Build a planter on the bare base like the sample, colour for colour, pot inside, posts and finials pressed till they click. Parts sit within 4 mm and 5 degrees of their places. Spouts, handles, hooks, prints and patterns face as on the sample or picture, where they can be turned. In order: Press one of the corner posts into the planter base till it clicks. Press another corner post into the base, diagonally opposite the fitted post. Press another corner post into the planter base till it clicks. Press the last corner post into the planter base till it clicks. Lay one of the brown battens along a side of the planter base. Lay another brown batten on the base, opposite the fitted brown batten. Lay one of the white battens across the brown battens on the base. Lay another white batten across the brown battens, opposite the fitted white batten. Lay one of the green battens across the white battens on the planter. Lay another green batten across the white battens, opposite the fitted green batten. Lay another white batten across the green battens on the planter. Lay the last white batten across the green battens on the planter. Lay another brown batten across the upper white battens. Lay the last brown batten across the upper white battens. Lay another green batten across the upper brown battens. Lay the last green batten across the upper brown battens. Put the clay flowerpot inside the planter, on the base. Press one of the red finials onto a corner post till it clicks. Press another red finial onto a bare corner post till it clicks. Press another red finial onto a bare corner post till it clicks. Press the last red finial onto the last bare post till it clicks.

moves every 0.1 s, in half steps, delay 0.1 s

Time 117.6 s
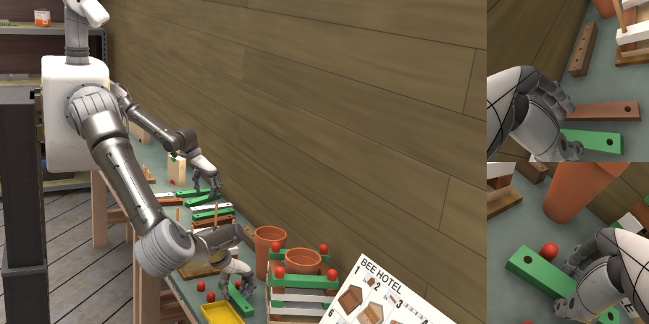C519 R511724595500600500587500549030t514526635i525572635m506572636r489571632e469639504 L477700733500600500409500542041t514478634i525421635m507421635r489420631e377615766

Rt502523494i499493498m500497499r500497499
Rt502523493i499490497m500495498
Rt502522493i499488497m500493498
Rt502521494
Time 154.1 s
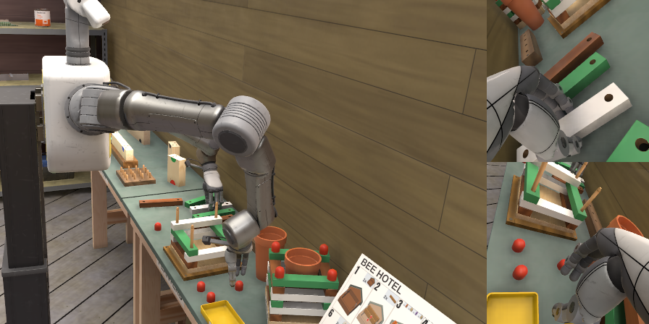C519 R509700582500600500508500600041t514522634i525579635m507579635r489580632e506572521 L482724755500600500458500591027t515472634i525429635m507428635r488429632e406625757

Lt502479494i498512497
Lt502479494
Lt502479494r500504499
Lt502479494
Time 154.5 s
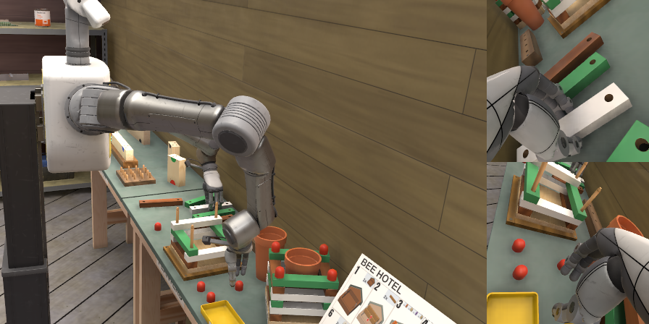C519 R509700582500600500508500600041t514522634i525579635m507579635r489580632e506572521 L482724755500600500458500591027t515472634i525429636m507428635r488429632e406625757

L499496497t502479494
Lt502479494
Lt502479494
Lt502479494
Lt501479494
L498492499t501479494
L498468499t501479494
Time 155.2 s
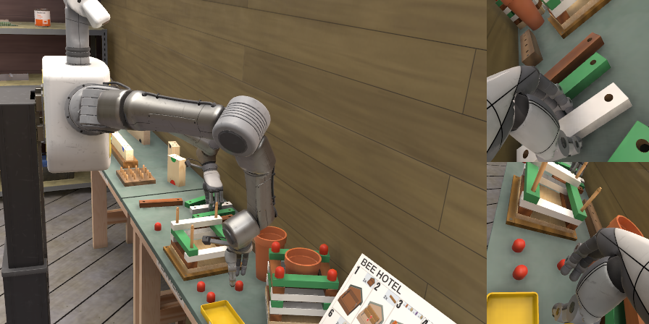C519 R509700582500600500508500600041t514522634i525579635m507579635r489580632e506572521 L482724755500600500458500591027t515472634i525429636m507428635r488429632e406625757

L498438499t501479494e488462523
L498408499t501479494e478442532
L497388496t501479494e475432534
L499380490t501479494e474430531
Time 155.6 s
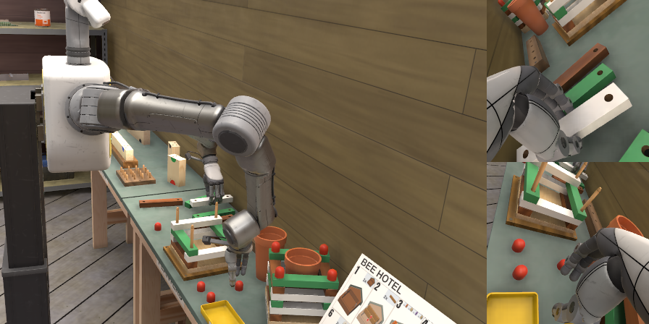C519 R509700582500600500508500600041t514522634i525579635m507579635r489580632e506572521 L482711755500600501458499591027t515472634i525429636m507428635r488429632e400614763

L500382479t501479494e477432526
L502396451t501479494e482442520
L504414425t501479494e488450514
L504440400t501479494
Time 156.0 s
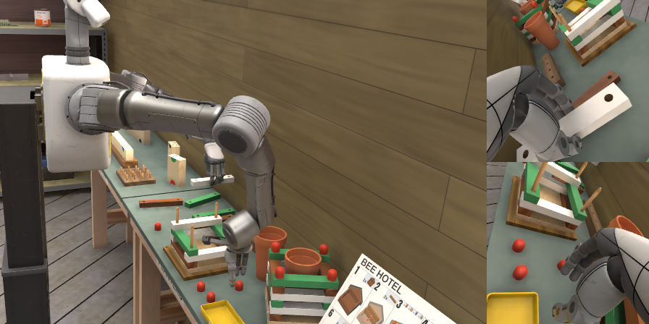C519 R509700582500600500508500600041t514522634i525579635m507579635r489580632e506572522 L482689748500600501458499591027t515472634i525429636m507428635r488429632e395600768

L504462388t501479494
L506476380t501479494
L506482380t501479494
L506482380t501479494e532506492
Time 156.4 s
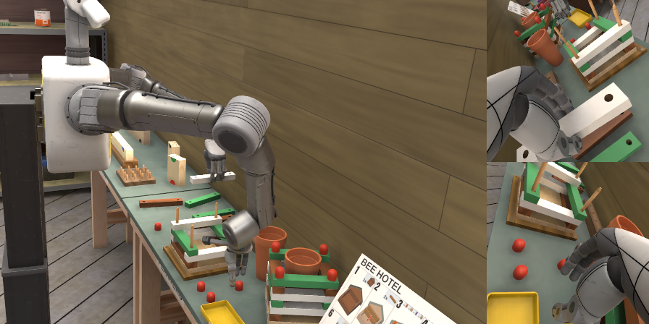C519 R509700582500600500508500600041t514522634i525579635m507579635r489580632e506572522 L484681726500600501458499591027t515472634i525429636m507428635r488429632e397599768

L504482379t501479494e540506490
L506482380498498499500t501479494
L506482380t501479494
L504480379t501479494
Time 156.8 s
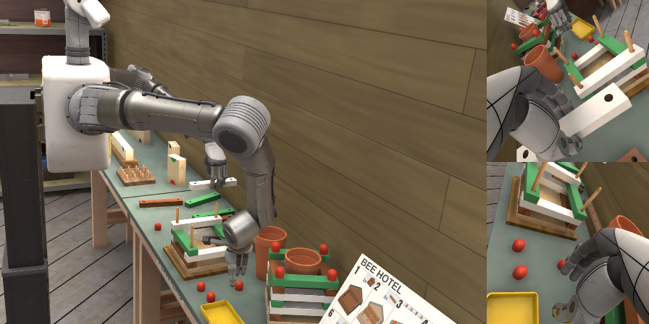C519 R509700582500600500508500600041t514522634i525579635m507579635r489580632e506572522 L485678702500600501457499590027t515472634i525429636m507428635r488429632e405601766

L503480381t501479494
L505482382t501479494
L505482382t500479494
L505482382t500479494
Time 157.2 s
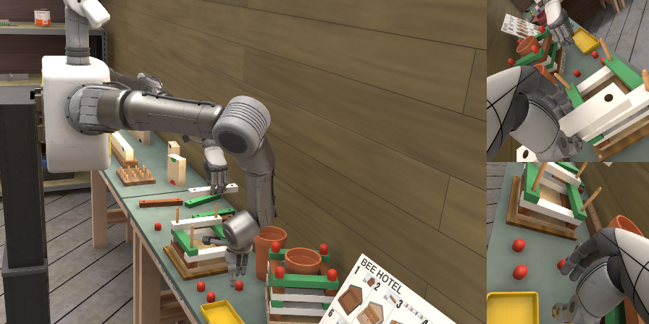C519 R509700582500600500508500600041t514522634i525579635m507579635r489580632e506572522 L487674677500600500457499590027t515472634i525429636m507428635r488429632e417609759

L505482382t500479494
L503482381t500479494
L504484384t500479494
L504494388t500479494
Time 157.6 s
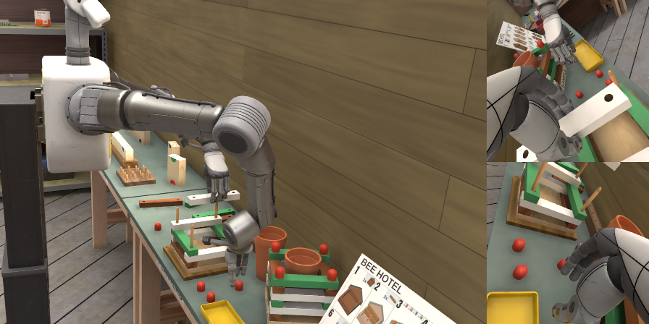C519 R509700582500600500508500600041t514522634i525579635m507579635r489580632e506572522 L488671653500600500457499590027t515472634i525429636m507429635r488429632e431618747

L503510402t500479494
L500528436t500479494
L497540471t500479494
L496530495t500479494
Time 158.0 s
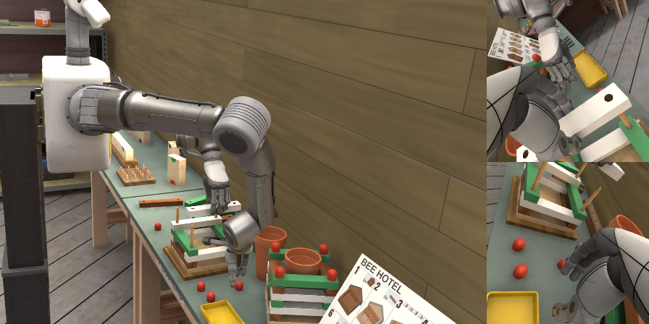C519 R509701582500600500508500600041t514522634i525579635m507579635r489580632e506572522 L489675636499600501457499590027t515472634i525429636m507428635r488429632e438627736

Lt500479494
Lt500479494
Lt500479494
Lt500479494
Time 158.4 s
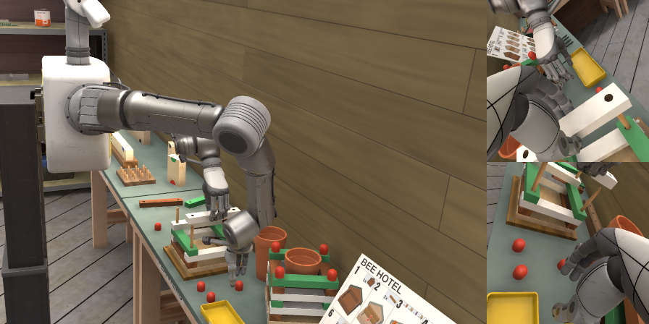C519 R509700582500600500508500600041t514522634i525579635m507579635r489580632e506572522 L489677636500600500457500590027t515472634i525429636m507429635r488429632e437628736

Lt500479494
Lt500479494i499512497
L498500504t500479494
Lt500479494r501504498
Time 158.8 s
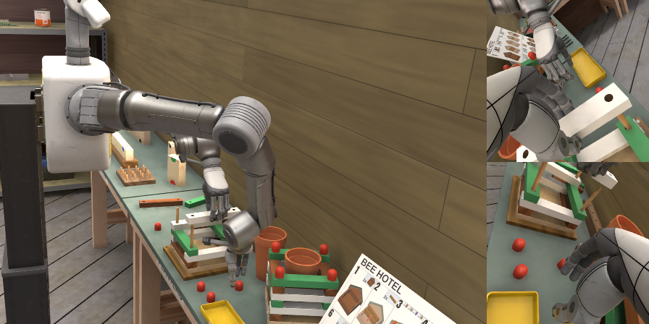C519 R509701582500600500508500600041t514522634i525579635m507579635r489580632e506572521 L489678636500600500457500590027t515472634i525429636m507428635r488429632e437628736

L496498503t500479494
Lt500479494
Lt500479494r500503499
L497504501t500479494
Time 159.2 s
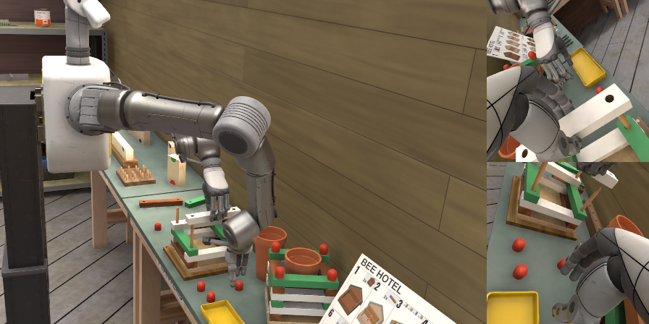C519 R509701582500600500508500600041t514522634i525579635m507579635r489580632e506572522 L489677636500600500457500590027t515472634i525429636m507429635r489429631e437628736

L497512501t500479494
L498518499t500479494
L498518499500502500500t500479494r500503499
L499522502t500479494
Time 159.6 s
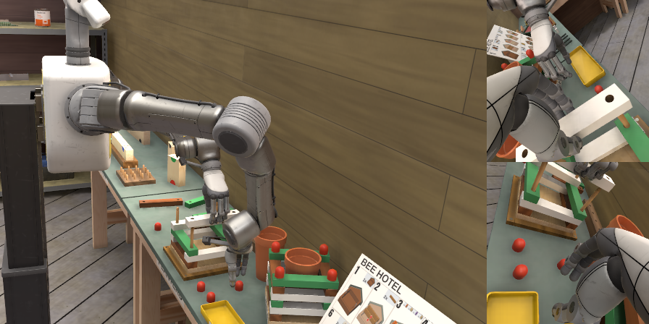C519 R509700582500600500508500600041t514522634i525579635m507579635r489580632e506572522 L489681635500600500458500591027t515472634i525429636m507429635r489429631e437630735

L498530504t500479494
L497544501t500479494
L497560501t500479494
L497566501t500479494m499505499
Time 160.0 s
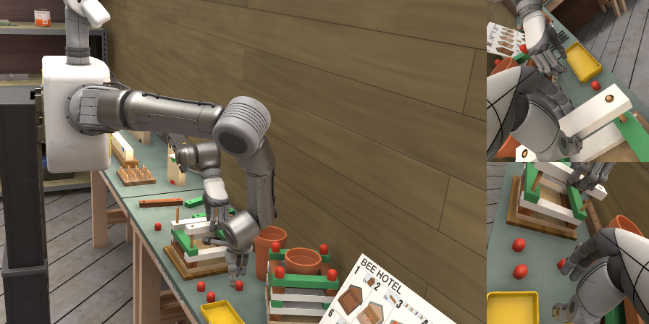C519 R509700582500600500508500600041t514522634i525579635m507579635r489580632e506572522 L489690636499600500458500591027t515472634i525429636m507429635r489429631e435634733

L497560501t500479494r500502499
L497544501t499479494
L496526503t499479494m500505498
L497510501t500489497i500506498m500503499r500501500
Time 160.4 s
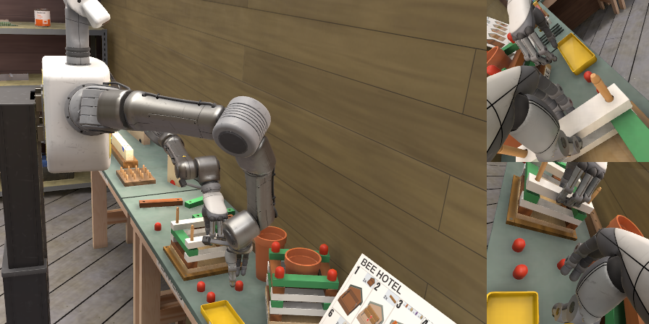C519 R509700582500600500508500600041t514522634i525579635m507579635r489580632e506572522 L489700636499600500458500591027t515472634i525429636m506428635r489428631e432639731

L497502501t500501500i500501500m500501500r500501500
Li500499500m500499500r500499500
hold
Lt500499500i500499500m500498500r500498500
Lt500501500i500499500
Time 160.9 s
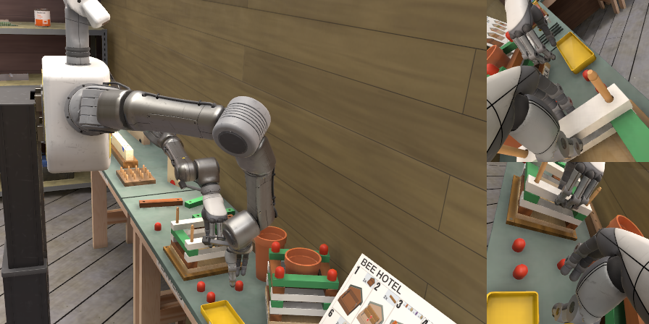C519 R509701582500600500508500600041t514522634i525579635m507579635r489580632e506572522 L489700636500600500458500591032t514474634i525427636m506426636r489427631e432639731

Lt499504500i500494500m500495500r500495500
Lt499506500i500492500m500494500r500494500
Lt499504500i500495500
Lt500501500
Lt500499500
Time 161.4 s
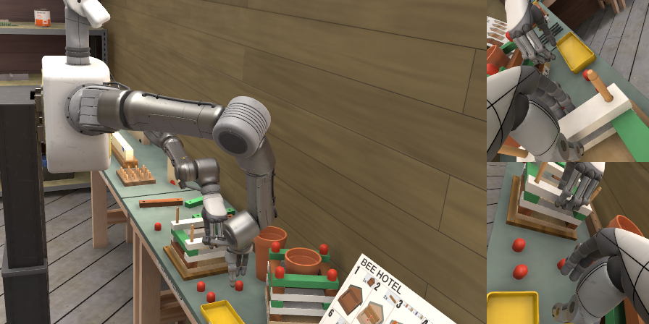C519 R509700582500600500508500600041t514522634i525579635m507579635r489580632e506572522 L489700636500600500458500591042t514478634i525420636m506420636r489421631e432639731

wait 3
L497472501t500499500i500503500m501501500r500502500
L494444506t500494499i499505499m500502499
L480428525500498500500t500498500i500502500m500502500r500501500
L463434548t500497499i500502499r500501500
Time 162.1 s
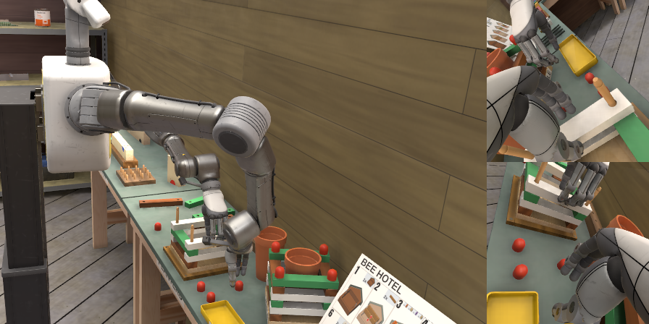C519 R509701582500600500508500600041t514522634i525579635m507579635r489580632e506572522 L489693636500600500458500591036t514475634i525424636m506422635r489422631e432635735

L446460571499496502500t500501500i500499500m500501500
L434490585499496502500
L428508591500496500500
L432510593500496500500
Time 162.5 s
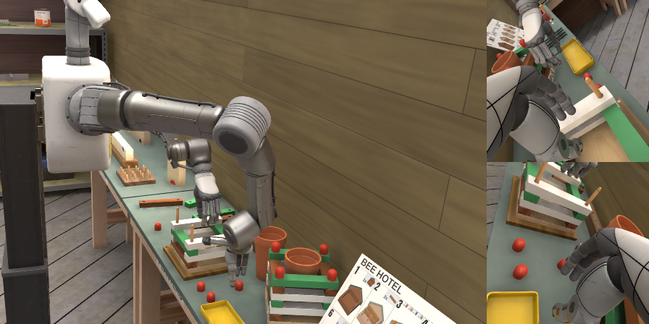C519 R509700582500600500508500600041t514522634i525579635m507579635r489580632e506572522 L478687651500600500455500589036t514475634i525424635m506423635r489423631e418630749

L441512597500496500500
L450512600499496502500
L466512605502496501500
L484512610502496501500e451426544
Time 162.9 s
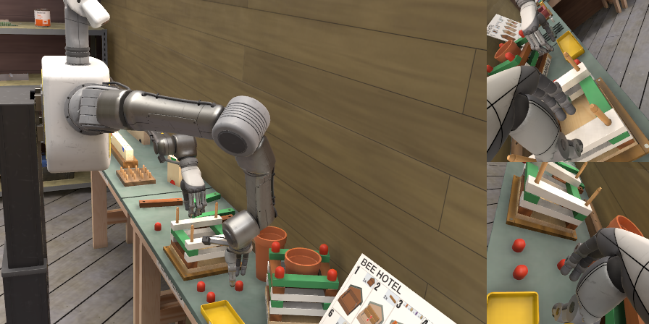C519 R509700582500600500508500600041t514522634i525579635m507579635r489580632e506572522 L467689671500600499453501588036t514475634i525423635m506423635r489423631e399620761

L505512609500496500500
L523510608500494500500
L540512603
L551510598502496501500
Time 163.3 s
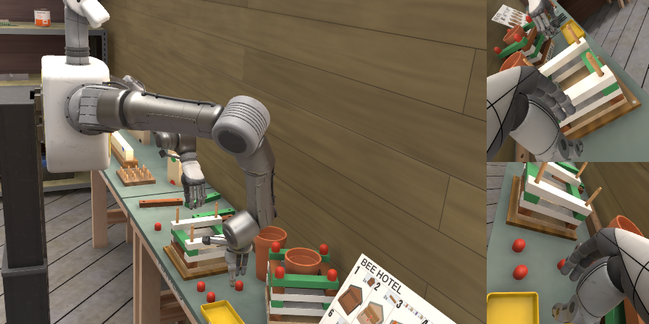C519 R509700582500600500508500600041t514522634i525579635m507579635r489580632e506572522 L469692693500600499450501586036t514475634i525423635m506423635r489423631e395606767

L557512592502496501500
L556518589502494501500
L550534579
L542554566500496500500
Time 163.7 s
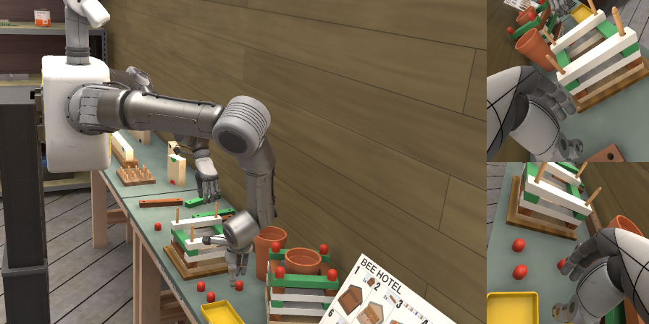C519 R509700582500600500508500600041t514522634i525579635m507579635r489580632e506572522 L481696712500600500447500585036t514475634i525423635m506423635r489423631e401602767

L528572545
L515582526
L505574512
L501556503
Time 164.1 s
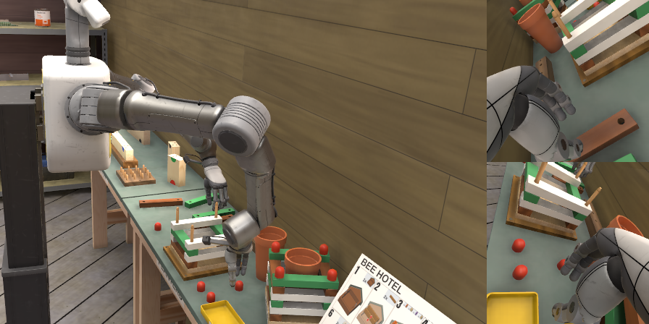C519 R509700582500600500508500600041t514522634i525579635m507579635r489580632e506572521 L487711721500600499446501584036t514475634i525423635m506423635r489423631e405613762

L498530499
hold
hold
hold
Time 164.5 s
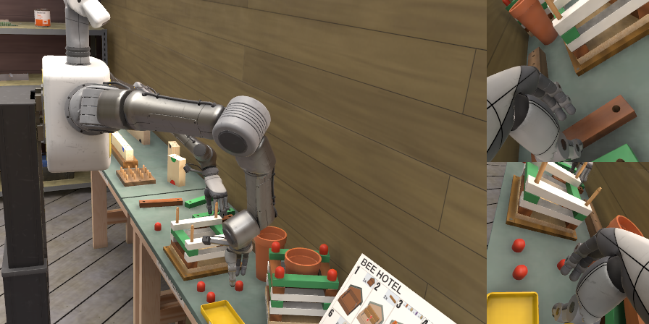C519 R509700582500600500508500600041t514522634i525579635m507579635r489580632e506572521 L487717721500600499446500584036t514475634i525423635m506423635r489423631e406615761

hold
L498514499
L498530499
L498536499e515524485
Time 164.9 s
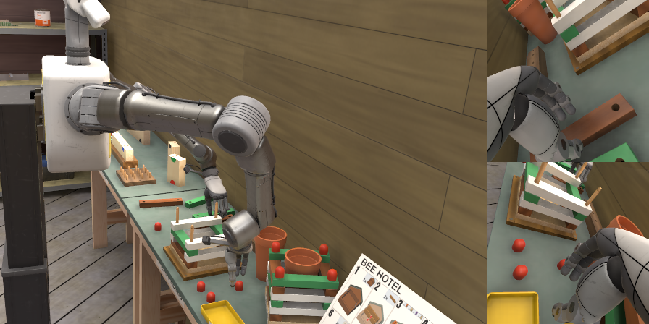C519 R509700582500600500508500600041t514522634i525579635m507579635r489580632e506572521 L487720721500600499446500584036t514475634i525423635m506423635r489423631e406618760

L498530499
L498518499
L496508498
L498502499
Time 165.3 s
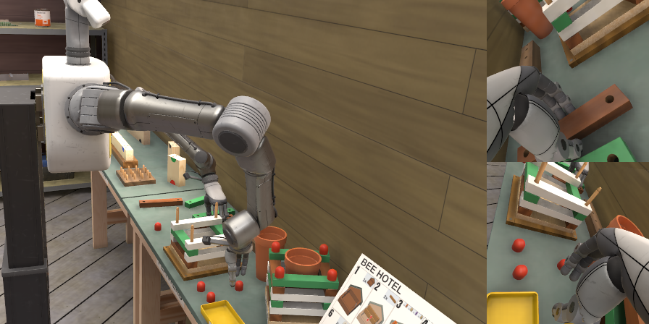C519 R509700582500600500508500600041t514522634i525579635m507579635r489580632e506572521 L487724721500600499446500584036t514475634i525423635m506423635r489423631e408620758

hold
hold
Li500502500m500501500r500501500
Lt501497500i500505500m500505500r500504500
hold
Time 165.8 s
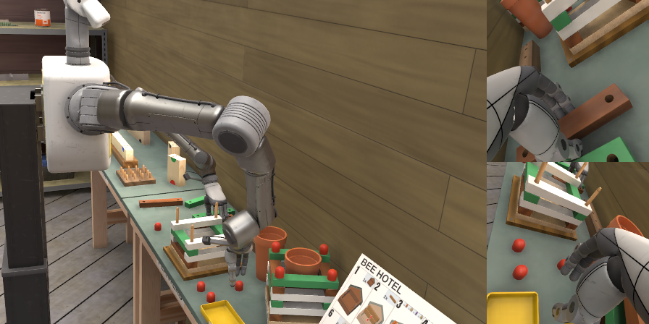C519 R509700582500600500508500600041t514522634i525579635m507579635r489580632e506572521 L487725721500600500446500584034t514475634i525425635m506424635r489424631e408620758

Lt501497500i500505500m500505500r500504500
Lt500502500i500501500m500505500r500504500
Lt500498500i500502500m500501500r500505500
Lt501488498i500506498m500501499r500505500
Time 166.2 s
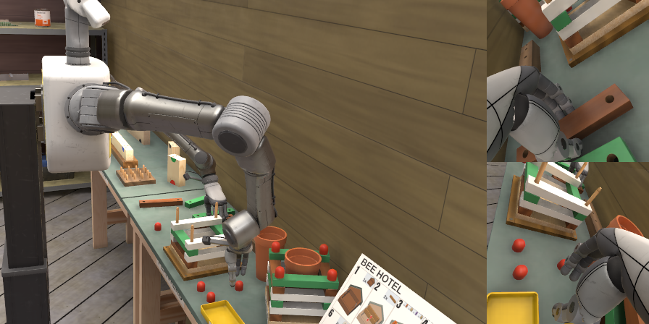C519 R509700582500600500508500600041t514522634i525579635m507579635r489580632e506572521 L487724721500600500446500584031t514475634i525428636m506429636r489429631e408620758

Lt502479495i499510497m500502498r500502500
Lt502478494i499511496m500504498r500503499
Lt502478494i499512496m500506498
Lt502479494
Lt502479495
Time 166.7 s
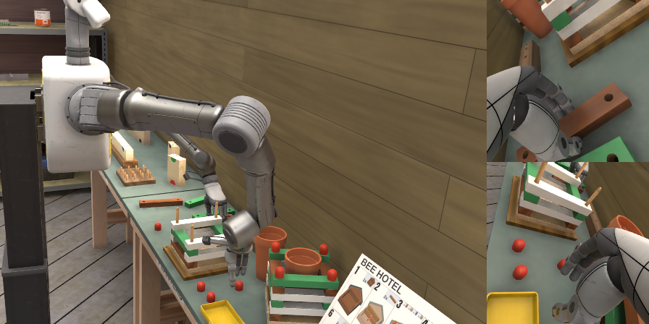C519 R509700582500600500508500600041t514522634i525579635m507579635r489580632e506572521 L487725721500600500446500584027t515472634i525429635m506429635r489430631e408620758

Lt502479494i498512497m500505499
Lt502479494
Lt502479494
Lt502479494
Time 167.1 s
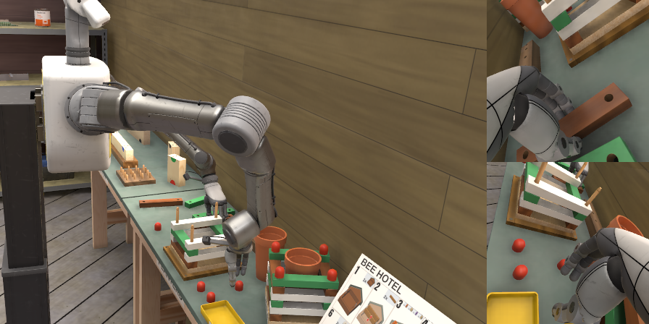C519 R509700582500600500508500600041t514522634i525579635m507579635r489580632e506572521 L487724721500600500446500584027t515472634i524429635m506429635r489430631e408620758

Lt502479494
L499498497t502479494
Lt502479494
Lt502479494
Lt502479494
L496482498t502479494
L493456496501502498500t502479494
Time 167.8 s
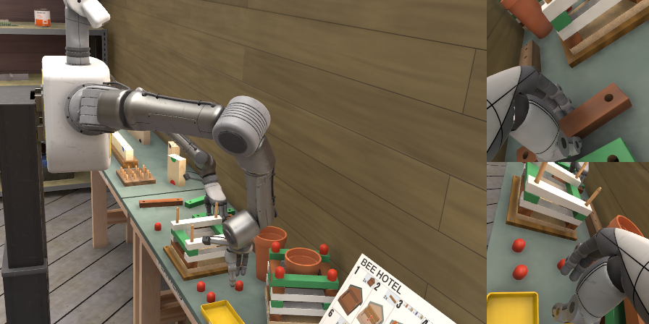C519 R509700582500600500508500600041t514522634i525579635m507579635r489580632e506572521 L487724721500600500446500584027t515472634i524429635m506429635r489430631e408620759

L478436486501512498500t501479494
L456432467500526500500t501479494
L438438455500538500500t501479494e485460519
L430444449499542502500t501479494e487462516
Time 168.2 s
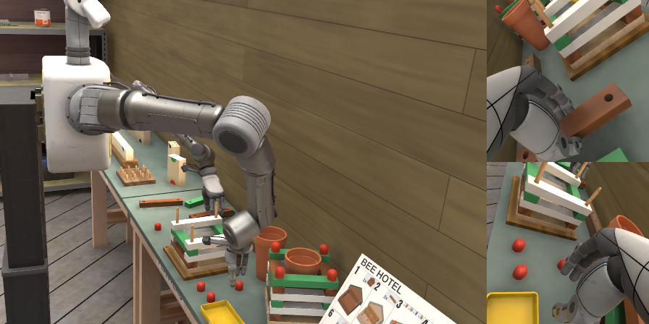C519 R509700582500600500508500600041t514522634i525579635m507579635r489580632e506572521 L481712717501600500456500590027t515472634i524429635m506429635r489430631e403611763

L430448449499542502500t501479494e491466513
L433448448499542502500t501479494
L433448448499542502500t501479494
L438446446499542502500t501479494
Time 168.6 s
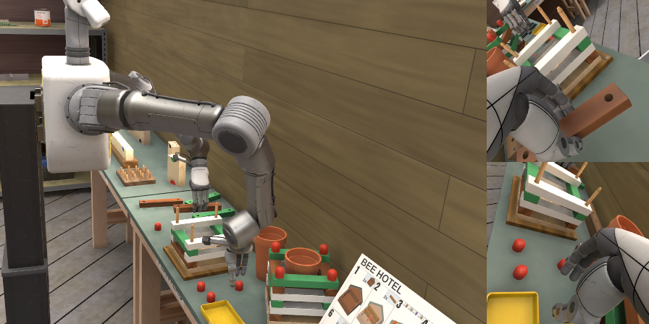C519 R509700582500600500508500600041t514522634i525579635m507579635r489580632e506572522 L468702707501600500484500599027t515472634i524429635m506429635r489430631e400604766

L445448445499542502500t501479494
L453448443499542502500t501479494
L463448439499542502500t501479494
L471448436499542502500t501479494
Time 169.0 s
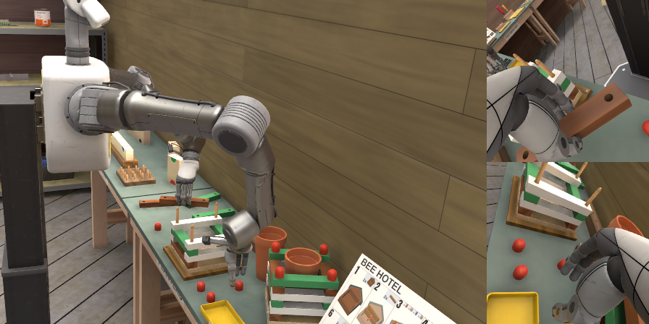C519 R509700582500600500508500600041t514522634i525579635m507579635r489580632e506572522 L457691696501600500513500599027t515472634i524429635m506429635r489430631e403600767

L479448434500542500500t501479494e559488484
L487446432500542500500t501479494
L497446430499542502500t501479494
L505448428499542502500t501479494r500504499
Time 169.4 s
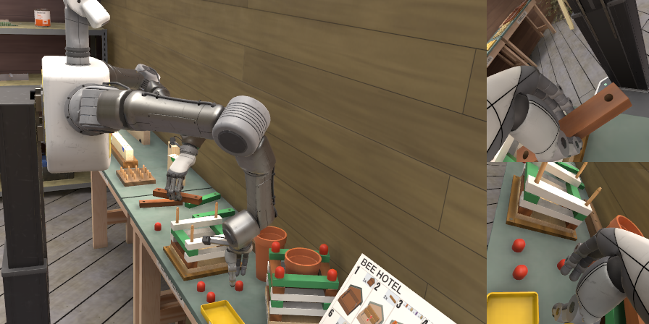C519 R509700582500600500508500600041t514522634i525579635m507579635r489580632e506572522 L454681682501600500542499591027t515472634i524429635m506429635r489430631e415598763

L513448425499542502500t501479494
L520448425500542500500t501479494
L526448423500542500500t501479494
L528448422500540500500t501479494
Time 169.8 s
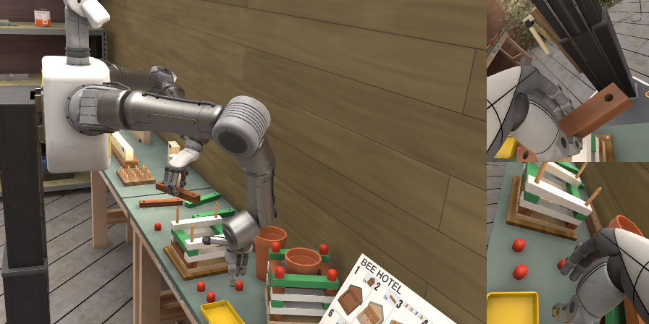C519 R509700582500600500508500600041t514522634i525579635m507579635r489580632e506572522 L457671667501600500567500575027t515472634i524429635m506429635r489430631e434597753

L528456422500540500500t501479494e597486421
L528472427500540500500t501479494e591488415
L524506435500534500500t501479494
L518548450500526500500t501479494
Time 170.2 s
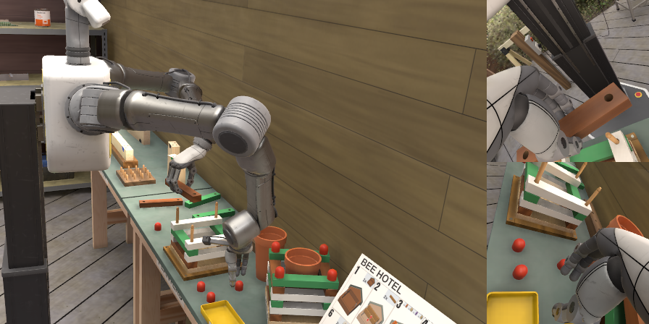C519 R509701582500600500507500600041t514522634i525579635m507579635r489580632e506572521 L464663652500600500585500552027t515472634i524429635m506429635r489430631e452596736

L509570471500516500500t501479494
L501568489t501479494
L498546499499502497500t501479494
L496520503t501479494
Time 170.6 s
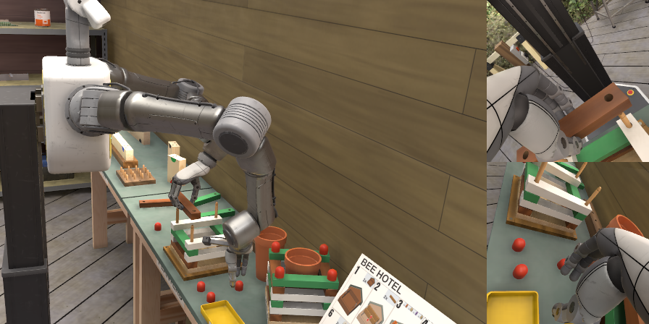C519 R509701582500600500508500600041t514522634i525579635m507579635r489580632e506572521 L466676646499600500590501544027t515472634i524429635m506429635r489430631e455604729

Lt501479494
Lt501479494
Lt501479494
L497500501500502500500t501479494
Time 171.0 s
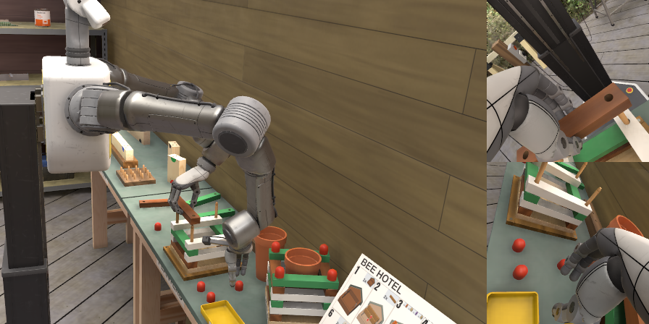C519 R509700582500600500508500600041t514522634i525579635m507579635r489580632e506572521 L466678646500600500590500543027t515472634i524429635m506429635r489430631e455605729

L496506503499504502500t501479494
L496510503499506502500t501479494
L496512503t501479494
L497510501t501479494
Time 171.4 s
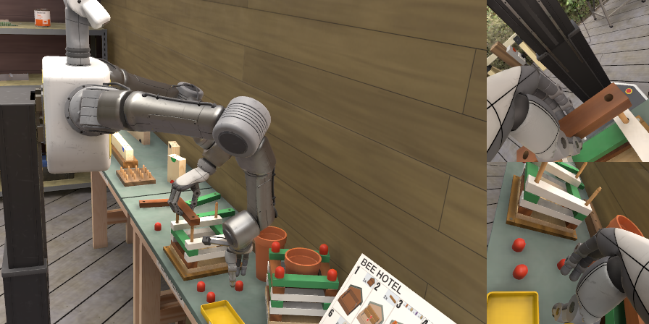C519 R509701582500600500508500600041t514522634i525579635m507579635r489580632e506572521 L466679646499600500591501541027t515472634i524429635m506429635r489430631e455606728

L497510501t501479494i499511497
L497510501501502498500t501479494
L497510501t500479494
L497510501t500479494
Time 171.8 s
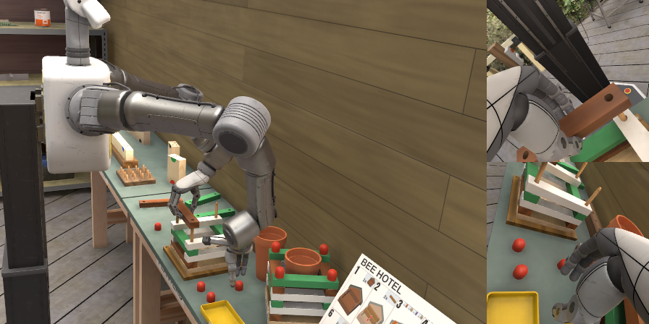C519 R509700582500600500508500600041t514522634i525579635m507579635r489580632e506572521 L466682646500600500592500540027t515472634i525429635m506429635r489430631e456608728

L497510501t500479494
L497510501t500479494
L497510501t500479494
L496512503t500479494
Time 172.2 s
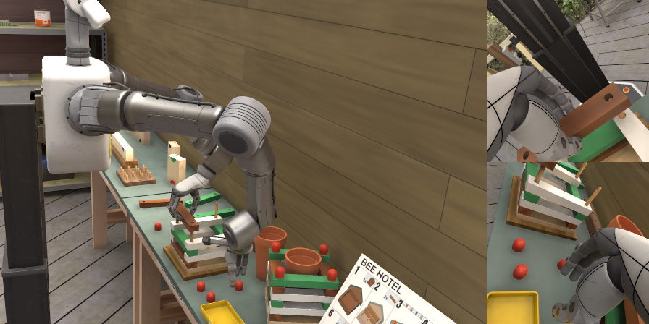C519 R509700582500600500508500600041t514522634i525579635m507579635r489580632e506572521 L466684646500600500592500540027t515472634i525429635m506429635r489430631e455609727

L496512503t500479494
L497508501t500479494
Lt500479494
L497500501t500479494
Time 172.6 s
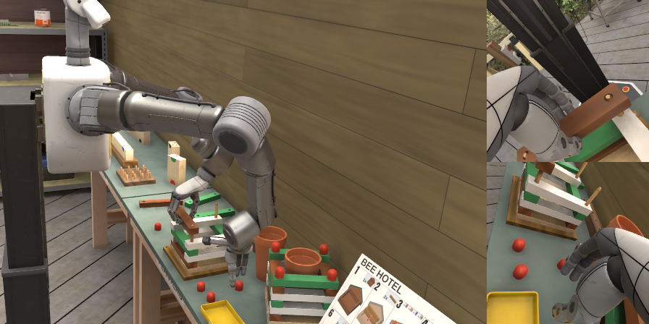C519 R509700582500600500508500600041t514522634i525579635m507579635r489580632e506572521 L466687646500600500592500540027t515472634i525429635m506429635r489430631e455610727

Lt500479494
Lt500479494
Lt500479494
Lt500479494
L496498503t500479494
Lt500479494
Lt500479494r500505498
Lt500479494
Lt500479494
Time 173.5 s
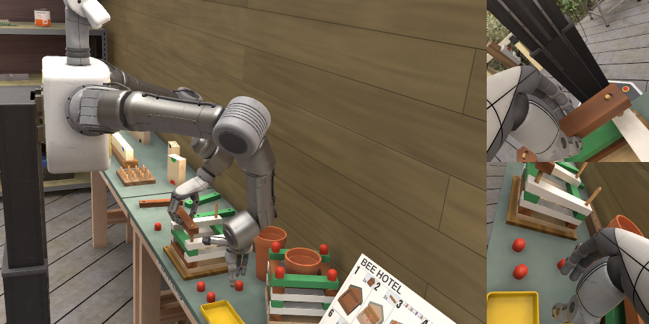C519 R509700582500600500508500600041t514522634i525579635m507579635r489580632e506572521 L466687646500600500592500540027t515472634i525429635m506429635r489430631e455610727

L497500501t500479494r500504499
L497514501t500479494
L497532501t500479494e498516492
L497536501t500479494e499518490
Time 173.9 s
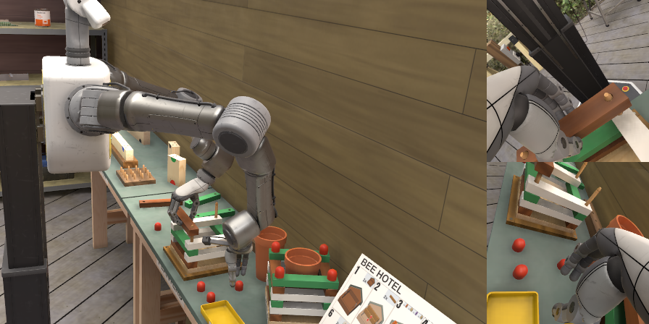C519 R509700582500600500508500600041t514522634i525579635m507579635r489580632e506572521 L466690646500600500592500540027t515472634i525429635m506429635r489430631e455612726

L497530501t500479494e498516492
L496520503t500479494e498512495
L497510501t500482495i499510497m500504498r500503499
L497504501t500492498i500504499m500502499r500501500
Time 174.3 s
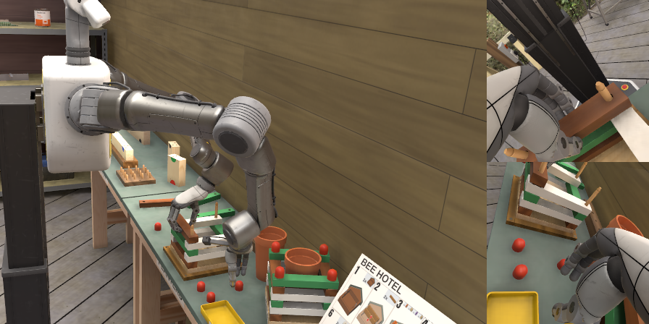C519 R509701582500600500508500600041t514522634i525579635m507579635r489580632e506572521 L466695646500600500592500540027t515472634i525429635m506429635r489430631e454614725

Lt500501500i500499500m500499500r500499500
hold
Li500499500m500499500r500499500
Lt500501500i500499500m500499500r500499500
Lt500502500i500498500m500497500r500497500
Lt499506500i500493500m500493500r500493500
Lt499504500i500494500m500494500r500493500
